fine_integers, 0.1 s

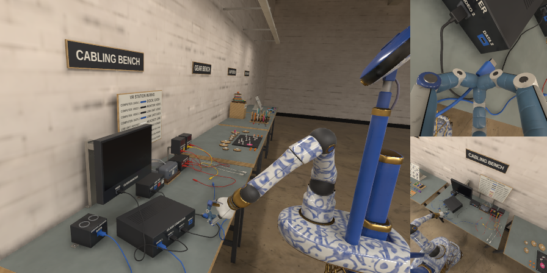R 519 249 93, 67 -23 -71, 2 -94 33, 0, tips 0 -9 134, 5 3 132, -8 6 134. Base. Camera 266 1195 702, 29 -93 -24, -95 -31 6
51896,24933,9250,26469,1967,10055,0,0,-853,13414,466,289,13183,-755,580,13445,0,0,0

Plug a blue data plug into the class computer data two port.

53460,25373,5487,26871,2212,9646,2679,0,1538,11115,-2133,-1217,10086,2146,-1227,9845,-3,8,0
